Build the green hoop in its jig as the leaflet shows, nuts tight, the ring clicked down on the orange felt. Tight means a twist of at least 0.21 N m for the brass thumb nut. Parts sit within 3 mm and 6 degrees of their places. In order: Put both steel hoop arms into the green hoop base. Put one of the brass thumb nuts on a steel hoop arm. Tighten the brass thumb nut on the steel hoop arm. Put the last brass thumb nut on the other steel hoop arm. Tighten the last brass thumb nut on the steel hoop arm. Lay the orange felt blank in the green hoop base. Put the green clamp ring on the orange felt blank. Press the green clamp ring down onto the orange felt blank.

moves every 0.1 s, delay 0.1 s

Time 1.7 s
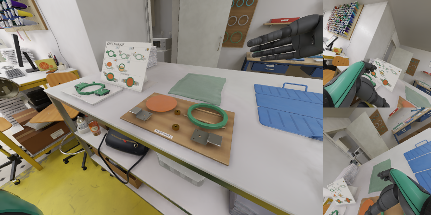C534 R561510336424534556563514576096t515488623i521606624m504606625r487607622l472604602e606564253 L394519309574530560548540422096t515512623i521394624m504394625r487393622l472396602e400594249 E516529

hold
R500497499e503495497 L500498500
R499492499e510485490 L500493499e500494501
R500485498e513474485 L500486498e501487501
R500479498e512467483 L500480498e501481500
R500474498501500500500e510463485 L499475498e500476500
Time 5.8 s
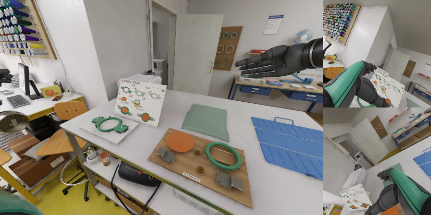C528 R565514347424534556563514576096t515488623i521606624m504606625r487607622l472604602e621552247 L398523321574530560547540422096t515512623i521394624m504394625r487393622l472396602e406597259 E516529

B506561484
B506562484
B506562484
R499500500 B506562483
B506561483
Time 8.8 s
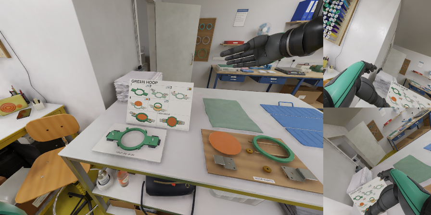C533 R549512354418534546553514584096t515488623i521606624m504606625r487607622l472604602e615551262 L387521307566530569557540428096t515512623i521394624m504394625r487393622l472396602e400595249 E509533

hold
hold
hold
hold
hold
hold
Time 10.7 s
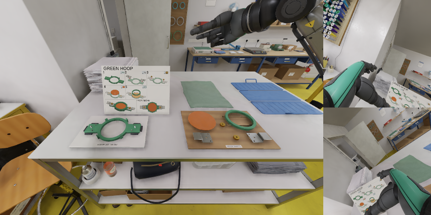C538 R530510361412534533540514591096t515488623i523606624m506606625r490540568l479539561e609549280 L376519290555530578567540437096t515512623i521394624m504394625r487393622l472396602e399593234 E500538

R492500495498494507500r500500499
R490499493497492509500
R488497492496491512500
R487495490495489515500e500507498
R487492488494488519500
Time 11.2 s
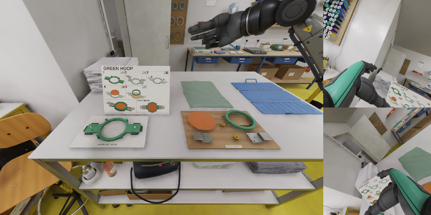C538 R525510358405523522527523593096t515488623i523606624m506606625r490540566l479539560e608552280 L376519290555530578567540437096t515512623i521394624m504394625r487393622l472396602e399593234 E500538

R489490486493487522500
R492486486492487525500e498515496
R497482487491487528500e498515495
R504478489490487531500e498517494
R512476492489488535500e497520493
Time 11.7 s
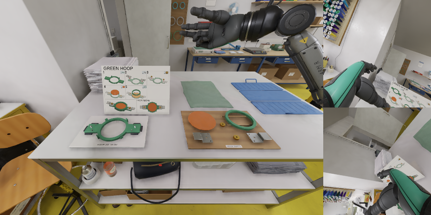C538 R520502350401484500494539592096t515488623i523606624m506606625r490540566l479539560e607558278 L376519290555530578567540437096t515512623i521394624m504394625r487393622l472396602e399593234 E500538

R522474497488490537500e496521492
R533475502486491540500e496522490
R544478508484492542500e496523489
R555486516482494544500e495524487
R565495523479497545500e495524486
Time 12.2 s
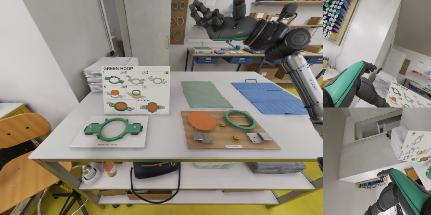C538 R534487349434425496450539577096t515488623i523606624m506606625r490540566l479539560e606568273 L376519290555530578567540437096t515512623i521394624m504394625r487393622l472396602e399593234 E500538

R573506528477498545500e494524484
R577522532475499546500e494524482
R580537534473501546500e494523481
R579554534471501545500e494522479
R575569531469501544500
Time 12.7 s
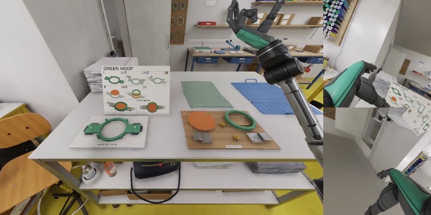C538 R574492365507406534425517564096t515488623i523606624m506606625r490540566l479539560e604580264 L376519290555530578567540437096t515512623i521394624m504394625r487393622l472396602e399593234 E500538

R568581526468501543500e494519477
R561584517468499547500e495517478
R553575507470494555500e499510482
R542556497474492562500e504502487
R528540490478492564500e507497491
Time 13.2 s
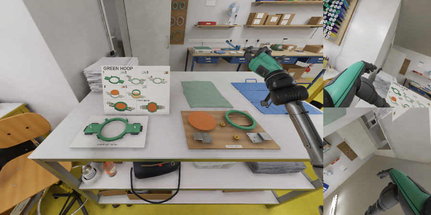C538 R611534378562470573422485560096t515488623i523606624m506606625r490540566l479539560e603587253 L376519290555530578567540437096t515512623i521394624m504394625r487393622l472396602e399593234 E500538

R518534485479493562500e507496493
R517541481477497559500e506497493
R524554477473501553500e504499492
R531565473471503546500e502501492
R529566468472503540500e500502492
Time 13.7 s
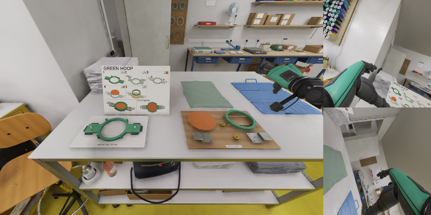C538 R623560370537562570461443572096t515488623i523606624m506606625r490540566l479539560e606586248 L376519290555529578567540437096t515512623i521394624m504394625r487393622l472396602e399593234 E500538

R522560465474502536500e500502492
R514549463477501533500e501501493
R508539463480500530500e501501493
R503529466484499526500e501501494
R501521469487498523500e501500495
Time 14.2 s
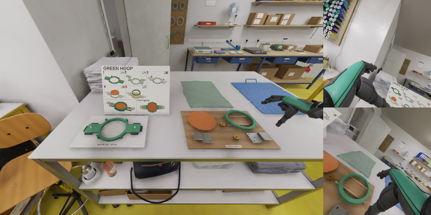C538 R630590350485593534494465593096t515488623i523606624m506606625r490540566l479539560e606588244 L376519290555530578567540437096t515512623i521394624m504394625r487393622l472396602e398593234 E500538

R500515473489498519500e501500496
R500510478491498516500
R499508483494498512500
R499505488496499508500
R499502493498499504500
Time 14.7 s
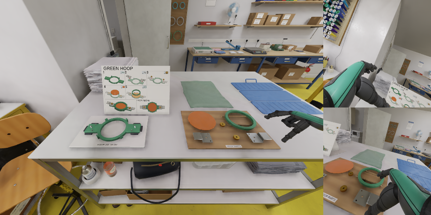C538 R629598336454587518501480598096t515488623i523606624m506606625r490540566l479539560e606588241 L376519290555530578567540437096t515512623i521394624m504394625r487393622l472396602e398593234 E500538

R500500497499499502500
hold
hold
hold
hold
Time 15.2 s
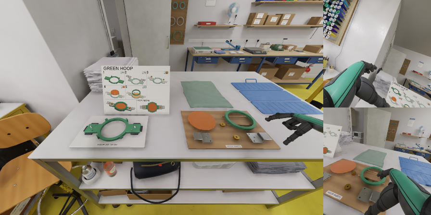C538 R629598334450585515501482598096t515488623i523606624m506606625r490540566l479539560e606588241 L376519290555530578567540437096t515512623i521394624m504394625r487393622l472396602e399593234 E500538

Li501500500r500508501l500501501
Li502500500m501500500r500538496l502520507
Lm502500500r502563471l505552498
Li502500500r502554450l507562471
Lr502527451l505541452
Lr501505473l502514462
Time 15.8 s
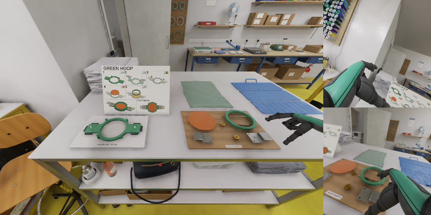C538 R629598334450585516501482598096t515488623i523606624m506606625r490540566l479539560e606588241 L376519290555530578567540437096t515512623i524395624m506394625r489459584l478457589e399593234 E500538

Ll500500482
Lr500499497
Ll501500498
L500501503l501499499
L501503507499501499500
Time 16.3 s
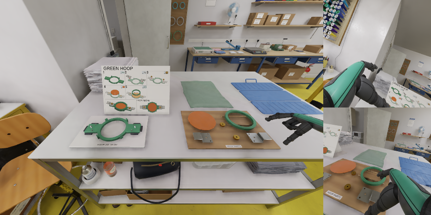C538 R629598334450585516501482598096t515488623i523606624m506606625r490540566l479539560e606588241 L376519290555530578567540438096t515512623i524395624m506394625r490460566l479461560e399593234 E500538

L502505512498502497500e501501504
L503507517497502496500e502501507
L504509523496502496500e503501509
L506511528496503495500e504501509
L508513533495504494500e505502510
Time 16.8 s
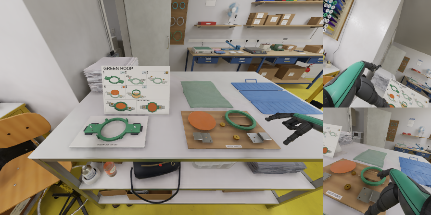C538 R629598334450585516501482598096t515488623i523606624m506606625r490540566l479539560e606588241 L378523299559530574567533433096t515512623i524395624m506394625r490459566l479461560e399594237 E500538

L512515537494504494500e505503512
L517517540493505494500e506502514
L521520544492505494500e507503515
L526521547492506494500e508502516
L533522549491506495500e509503517
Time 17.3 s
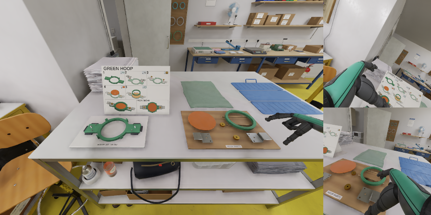C538 R629598334450585516501482598096t515488623i523606624m506606625r490540566l479539560e606588241 L387532319569531565563517424096t515512623i524395624m506394625r490459566l479461560e402595243 E500538

L540523550490506496500e510502518
L546525550490506497500e511502519
L553525548490507498500e512502520
L559526546490508499500e513501520
L566526543490508501500e514500520
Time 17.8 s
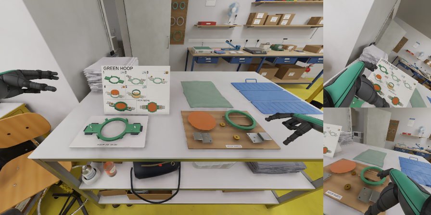C538 R629598334450585515501482598096t515488623i523606624m506606625r490540566l479539560e606588241 L411544344579537549553500415096t515512623i524395624m506394625r490459566l479461560e407596253 E500538

L571526538491507503500e515499520
L576526533492507504500
R500500500 L580525527493508506500
L582525520494508507500
L582525513495508508500e515497518
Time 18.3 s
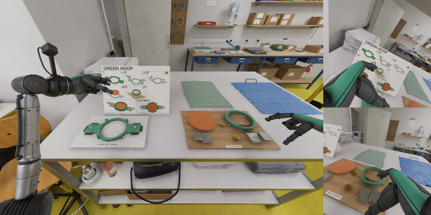C538 R629598334450585515501482598096t515488623i523606624m506606625r490540566l479539560e606588241 L449559360582549531540490409096t515512623i524395624m506394625r490459566l479461560e415595263 E500538

L582525507496508510500e514496517
L580525501498508511500e514495516
L577524495500508511500e515496515
L574524489501508511500e515496513
L569525485502508511500e514496513
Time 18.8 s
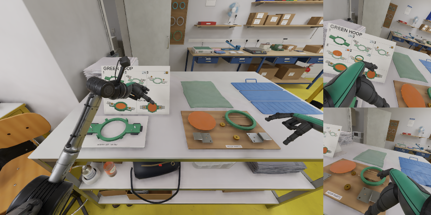C538 R629598334450585515501482598096t515488623i523606624m506606625r490540566l479539560e606588241 L490572361574565517529492405096t515512623i524395624m506394625r490459566l479461560e423593272 E500538

L564524482503508511500e513495512
L557524480504508511500e512495510
L551522478505508510500e512495509
L546521477505508509500e510495508
L540522478505507509500e509496508
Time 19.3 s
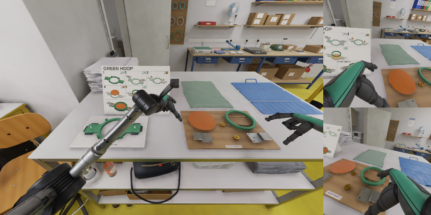C538 R629598334450585516501482598096t515488623i523606624m506606625r490540566l479539560e606588241 L520585350563577512515503401096t515512623i524395624m506394625r490459566l479461560e430591278 E500538

L534520479505506508500e508496507
L529518480505506507500e507497505
L524515482505506506500e506497505
L519514484504505505500e504497504
L514511486504504504500e503498503
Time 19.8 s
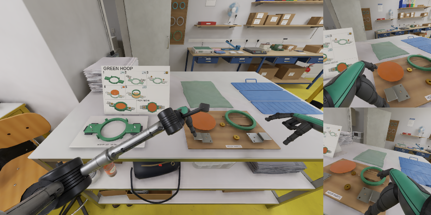C538 R629598334450585516501482598096t515488623i523606624m506606625r490540566l479539560e606588241 L536595340553584513504513401096t515512623i524395624m506394625r490459566l479461560e435589281 E500538

L511508489503503503500e503498502
L507506493502502502500e502499502
L504503497e501499501
L501501499
hold
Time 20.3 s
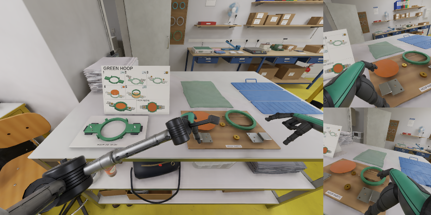C538 R629598334450585516501482598096t515488623i523606624m506606625r490540566l479539560e606588241 L540598336550585515499517402096t515512623i524395624m506394625r490459566l479461560e436588283 E500538

hold
R498502501499501497500t500503501i500494501m500497500 L503502500499500503500t500497501i500506501m500503500
R496504502498501493500t500508501i500488501m500491500 L506504501498500507500t500492501i500512501m500509500
R493508504496501488500t500512501i501486501m500488500 L511507502496499512500t500488501i500514501m500512500
R491510505495502485500t500512500i501489500m500488500 L515510503495498516500t500488500i500511500m500512500
R489512506494502483500t500510500i500496500m500495500 L518511503495498518500t500490500i500504500m500505500
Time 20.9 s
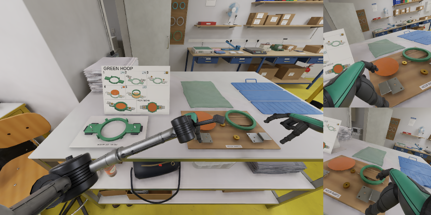C538 R628600335458590513500485599085t515496624i523594626m506598625r490540566l479539560e606588240 L542600337542590512498514401086t515504624i524406626m506402625r490459566l479461560e441586285 E500538

R489513506494502482500t500505500i500498500m500495500 L519511503494498518500t500495500i500502500m500505500e538477515
R489513506494502481500t500504500i500499500m500498500 L519512503494499518500t500496500i500501500m500502500e537468518
R489513506495502481500t500507500i500496500m500496500r500501498l500500499 L517511504495498518500t500493500i500504500m500504500r500500498l500500498e537463517
R490512505495502483500t500501500i500501500m501500500r500501500l501500500 L515511503495498517500t500499500i500499500m501500500r501500500l500501500e537466510
R492511504496502486500i500501500m500498500 L513510502496499514500t500501500i500499500m500502500e534472504
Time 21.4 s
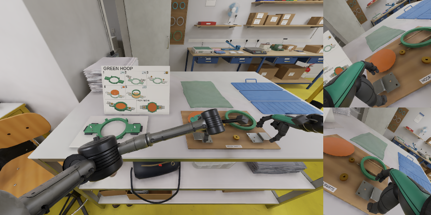C538 R623607338490599504501496600067t515507624i524588626m506590625r490540566l479539559e607588236 L550607338511599504499504400067t515493624i524412626m506410625r490459566l479461559e461573293 E500538

R495512503497501491500i500501500r500500501l500500501 L508511501497499509500i500499500m500501500r500500501l500500501e522480502
R497514501 L504513501e510488502
R498515500t500499500 L501514500500500501500e503495501
R498513500 L500513500e500497501
R499512500 L500511500e500498501
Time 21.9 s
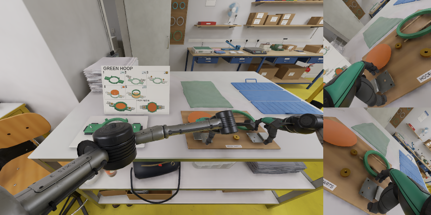C538 R621614339503600499502501600067t515506624i524588626m506588625r490541566l478539560e606589236 L553614338496600500500500400068t515494624i524412626m506412625r490460566l479461560e471564294 E500538

R500510500 L500509500e499499501
R500506500 L500505500e499499500
hold
Rm500502500
L500501500
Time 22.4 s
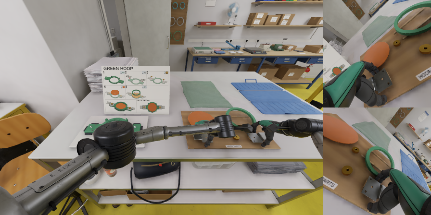C538 R621618339503600500502500600067t515506624i524588626m506587625r490541566l478539560e605590235 L554618339496600500500500400068t515494624i524412626m506412625r490460566l478461560e471563294 E500538

R500501500
hold
L501502500
Rm501502500 L501503500
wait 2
Rt500501500m500500501 Lt500499500m500501500
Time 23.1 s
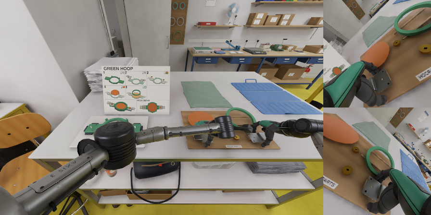C538 R621618339503600500502500600067t515506624i524588626m506588625r490541566l478539560e605590235 L554618339496600501500501400068t515494624i523412625m506412625r490460566l478461560e471563294 E500538

Rt500507500i500494500m500494500 Lt500493500i500506500m500507500
Rt500512500i500489500m500488500 Lt500488500i500511500m500512500
Rt500511500i500489500m500488500 Lt500488500m500512500
Rt500502500i500499500m500499500l500500499 Lt500499500i500503500m501500500
Rt500507500i499500500m500499499r500500498l501500498 Lt500497500i500499500m500499499r500500499l500500499
Rt500510499i499499500m500498499r500500497l501500497 Lt501492500i500501500m500501499r500500497l501500497
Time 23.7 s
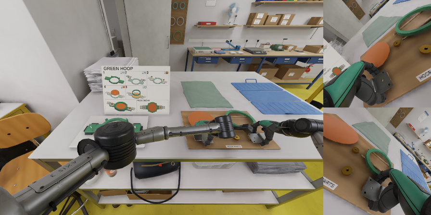C538 R621618339503600500502500600055t515511625i524582626m506581626r490541566l478539560e605590235 L554618339496600501500501400057t515489624i524417626m506418626r490460566l478461560e471563294 E500538

Rr500500497 Li500503500m500504499
Rt501510499i500495500m500494499r500500497l501500497 Lt501491499i500506500m500507499r500500497l501499497
Ri500494499m500493499r500500497 Li500507500r500500497l501500497
R501501501r500500497l501501498 Ll500500498
Rt500510499r500500497l500500498 Lt500491499m500507499r500500497l500500498
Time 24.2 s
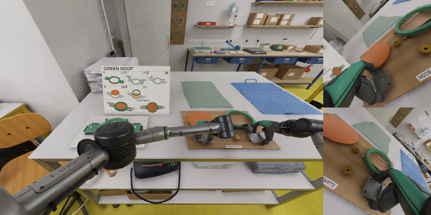C538 R621618339503600500502500600054t516513624i524582625m506582625r490540561l479539555e605590235 L554618339497600501500501400055t515487624i524416626m506418625r490460561l479460555e471563294 E500538

hold
Rr500501497l500500498 Lr500499497l500499498
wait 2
R499493500r499501498l500501499 L499495500r500499498l500499498
R495484501 L495486500
R483476502 L483478502
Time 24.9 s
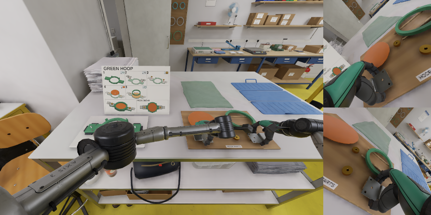C538 R621618339503600499502501600054t515513624i524582625m507582625r490541557l479540552e605590235 L554617339496600500500500400054t515487624i524418626m506418625r490459557l478459552e471563294 E500538

R469474503r500502499l500501499 L470474503r499499499e468491514
R458474503500500499500 L459474504e458489515
R453477504 L453477504499501500500e453490513
R450485505 L450485505e450494508
R448493505 L449492506e449497503
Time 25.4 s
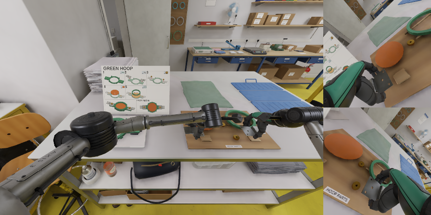C538 R605606341504600500502500600054t515513624i524582625m507582625r490543556l478541551e605589239 L538606340497600500499500400054t515487624i524418626m506419625r490458556l478459551e454559300 E500538

R447498505 L448497505e449499498
R448499505 L447499505e450499495
R447499505 L447499505500501501500
R447499505 L447499505
R447499505 L448499505
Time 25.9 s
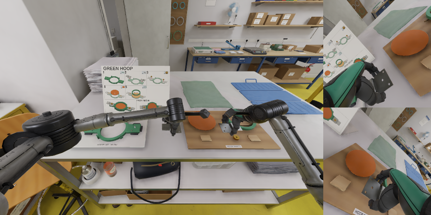C538 R578604343504600499502500600054t515513624i524582625m507582625r490543556l478541551e599593247 L511604343496600500498500400054t515487624i524418626m506419625r490458556l478459551e428558299 E500538

R448499505 L448500505e455493483
R447500505 L448500505
R447499505 L448499505500501500500
R447500505500499500500 L448499505
R448499504 L448499505
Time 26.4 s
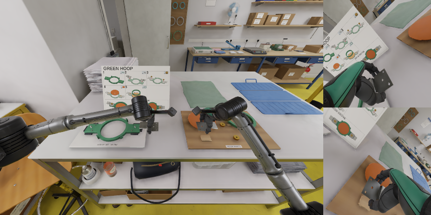C538 R551604346504600500502500600054t515513624i524582625m507582625r490543556l478541551e588596258 L484604346496600500497500400054t515487624i524418626m506419625r490458556l478459551e405556289 E500538

R448499504 L448499505
R448499505 L448499505e468487471
R447500505 L448499505499501501500
R447499505e470494521 L448499505
R447499505e479486526 L448499505
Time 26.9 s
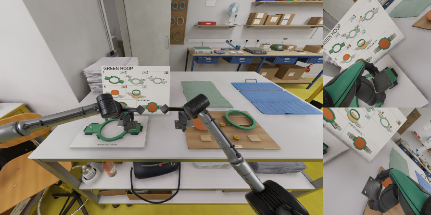C538 R524604349505600499501501600054t515513624i524582625m507582625r490543556l478541551e572597269 L457604349496600499496499400054t515487624i524418626m506419625r490458556l478459551e388551275 E500538

R447499505e486479531 L447499505
R448500504e486475532 L448500505
R449500504e478477527 L448500505501501500500
R449501505e467483519 L448501505
R448504505e460488512 L448504504
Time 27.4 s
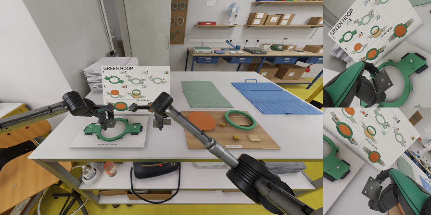C538 R496604352505600500501500600054t515513624i524582625m507582625r490543556l478541551e561587284 L430604352496600499495499400054t515487624i524418626m506419625r490458556l478459551e378546260 E500538

R448507504e461485511 L449507504
R451509504500499500500e467478513 L452509504
R461508504e476477513 L462508504
R473506503e483482509 L473506503
R487503501e492491505 L486503501t499490499r500499500
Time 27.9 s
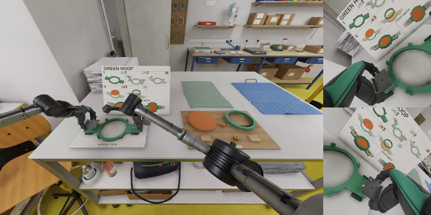C538 R472608354506600499500501600054t515513624i524582625m507582625r490543556l478541551e544577291 L406608354496600499495499400054t515487624i524418626m506419625r490458556l478459551e375544252 E500538

R496500500
hold
hold
hold
hold
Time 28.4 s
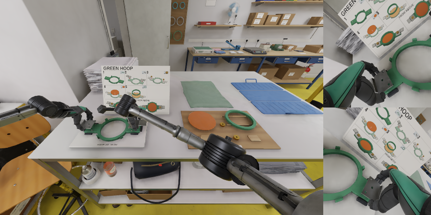C538 R468609355505600499500501600054t515513624i524582625m507582625r490543556l478541551e541575292 L402609355496600500495499400054t514487624i524418626m506419625r490457556l478459551e375543252 E500538

R500503499499501500500 L503503499500499501500
R500507498e501497502 L505505499500498502500
R500505498499501500500 L504504499500498501500
hold
hold
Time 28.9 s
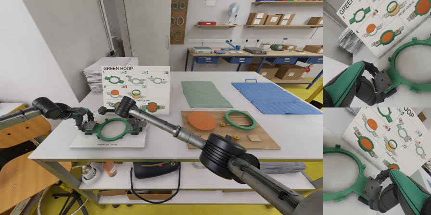C538 R468611354505600498502502600054t515513624i524582625m507582625r490543556l478541551e541574292 L403611354494600499497499400054t514487624i524418626m506419625r490457556l478459551e375544252 E500538

hold
R500501501 L500501500499499500500
R501502502500499500500e502496503 L500502501t501490499
R501502501e504494504 L500502501499499500500
R502501501e504495504 L500501501
R501501500e502495504 L500501500
